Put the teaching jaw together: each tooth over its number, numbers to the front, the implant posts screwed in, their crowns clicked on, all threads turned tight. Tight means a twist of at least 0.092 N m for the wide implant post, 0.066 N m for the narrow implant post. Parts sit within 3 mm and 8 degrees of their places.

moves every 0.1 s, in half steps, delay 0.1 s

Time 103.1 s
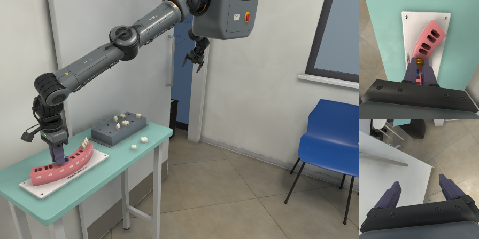C525 R525603680474584548593535490094e561507708 L400636441501600501437500578017e454534479

L500504500499562502507
L500504500500522500500
hold
hold
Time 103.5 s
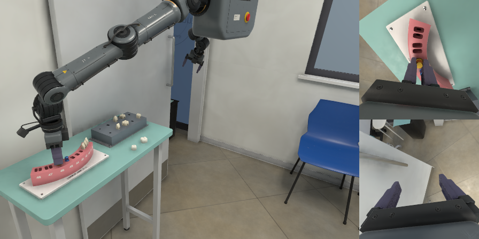C525 R525603680474584548593535490094e561507708 L400636441500600500461500592024e453534479

L502502501
hold
hold
L500492500500452500500
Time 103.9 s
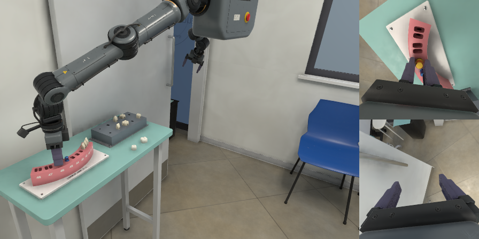C525 R525602680474584548593535490094e561507708 L400636441500600500460500592024e454534479

L500484500500404500500e527510484
L501486498500388500500
L503492499500386500500
L499496502500388500500
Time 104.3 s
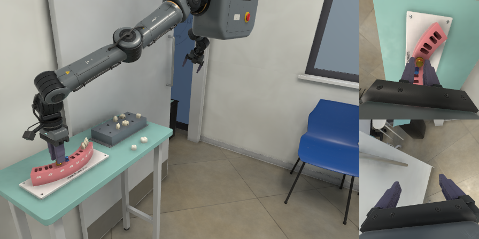C525 R525603680474584548593535490094e561507708 L400633441500600500411500546024e458536476

L499498502500388500500
L499500502500386500500e514520504
L500502500500386500500
L500502500500388500500
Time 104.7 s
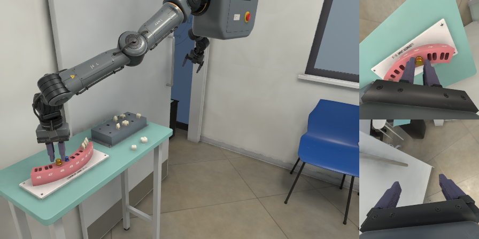C525 R525602680474584548593535490094e561507708 L400633441500600500407500462024e461539476

L498500499500388500500
L500500500500386500500e515528511
L500500500500386500500
L502502501500388500500
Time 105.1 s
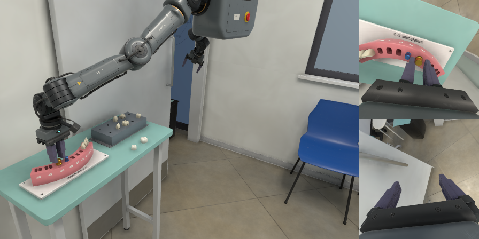C525 R525603680474584548593535490094e561507708 L400633441500600500469500405024e464544478

L500500500500388500500
L500500500500388500500
L500502500500386500500
L500502500500388500500
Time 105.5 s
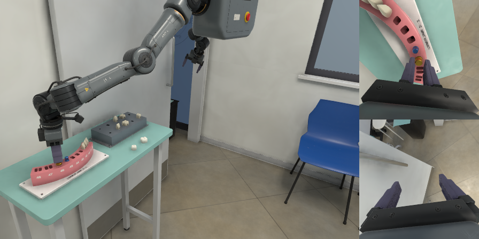C525 R525603680474584548593535490094e561507708 L400633441500600500552500415024e467550482

L500500500500388500500
L500500500500388500500
L499500502498388499500
L499500502498388499500
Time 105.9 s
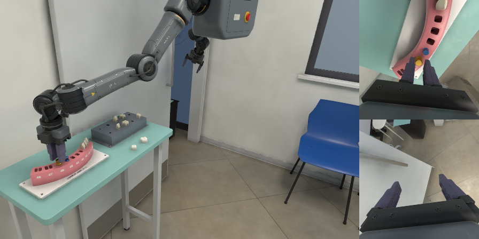C525 R525603680474584548593535490094e561507708 L400633441500600500599500484024e469558489

L500500500500388500500
L500502500500388500500
L498500499498388499500
L498500499498388499500
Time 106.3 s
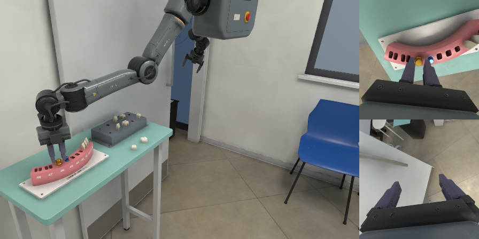C525 R525603680474584548593535490094e561507708 L400633441500600500568500573024e468563498

L500500500498388499500
L500500500498388499500
L500502500498388499500e487498509
L500506500498388499500
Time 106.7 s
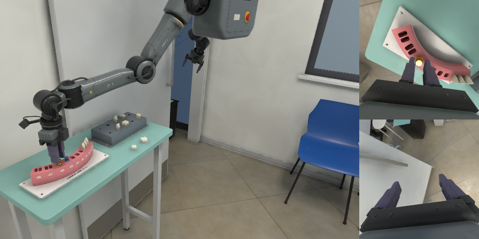C525 R525603680474584548593535490094e561507708 L400633441500600500499500600024e466563501

L500510500500396500500
L500512500500436500500
L501512498498480499476
L501508498498498499500
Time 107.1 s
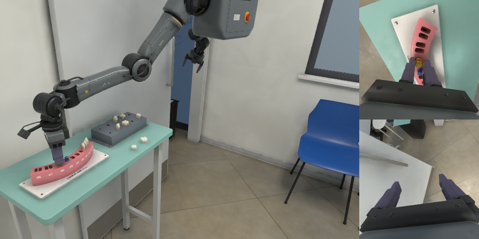C525 R525602680474584548593535490094e561507708 L400635441500600500442500581024e461561502

hold
hold
hold
hold
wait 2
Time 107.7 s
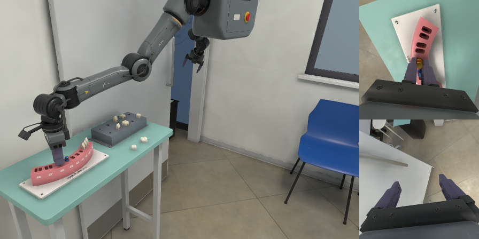C525 R525602681474584548593535490094e561507708 L400636441500600500442500582017e461561502

hold
L499498497
hold
L499498497500500500500
hold
L499498497500508500500
L499498497500546500500
L499500497500584500500
L499498497500602500500
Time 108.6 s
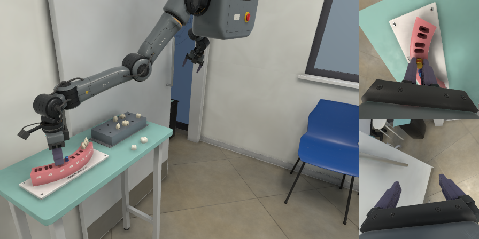C525 R525602681474584548593535490094e561507708 L400636441500600500455500589017e462561502

L499498497500608500500
L499498497500608500500
L499498497500608500500e519500478
L499498497500608500500
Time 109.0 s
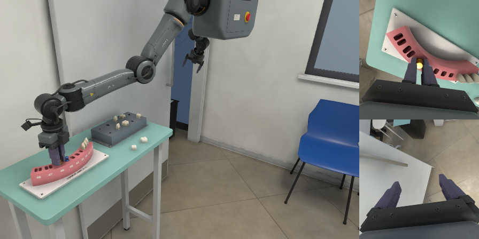C525 R525603680474584548593535490094e561507708 L400636441500600500532500595017e466563500

L498498499500608500500
L498498499500608500500
L498498499500606500500
L498498499500606500500e501478468
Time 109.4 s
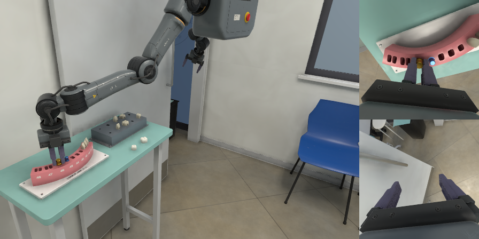C525 R525603680474584548593535490094e561507708 L400636441500600500591500542017e468561494

L500498500500606500500
L500498500500606500500
L500498500500606500500
L500498500500606500500
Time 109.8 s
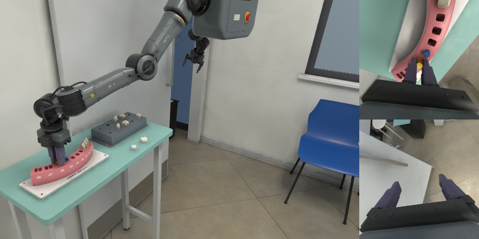C525 R525603680474584548593535490094e561507708 L400636441500600500593500463017e468556488

L500498500500606500500
L500498500500606500500
L501498498500606500500
L501498498500606500500
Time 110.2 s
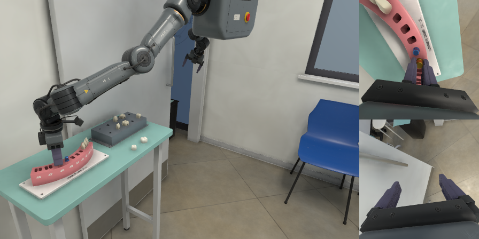C525 R525603680474584548593535490094e561507708 L399636441500600500537500407017e465549481

L501498498500606500500
L501498498500606500500
L501498498500604500500
L501498498500604500500
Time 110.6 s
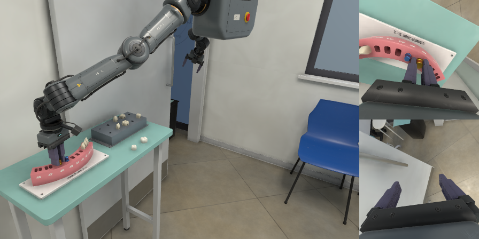C525 R525603681474584548593535490094e561507708 L399636441500600500458500409017e462542478

L502498496500606500500
L502498496500606500500
L502498496500606500500
L502498496498606499500
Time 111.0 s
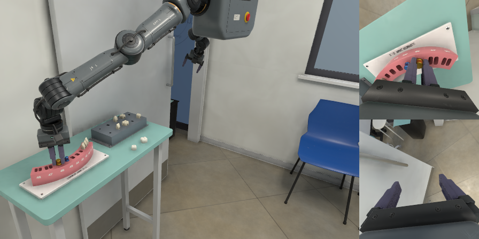C525 R525602681474584548593535490094e561507708 L400636441500600501405500468017e458538478

L502498496498606499500
L500498496500606500500
L500498496500606500500
L500498496497606501500
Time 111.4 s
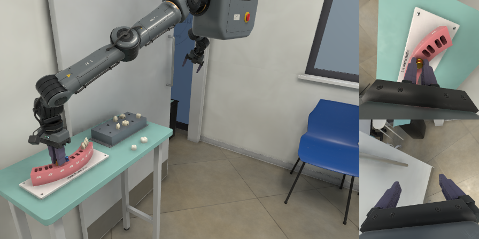C525 R525602681474584548593535490094e561507708 L400636441500600501412500547017e454535479

L499498497499598502510e503502497
L499498497500560500508
L499498497500520500500
hold
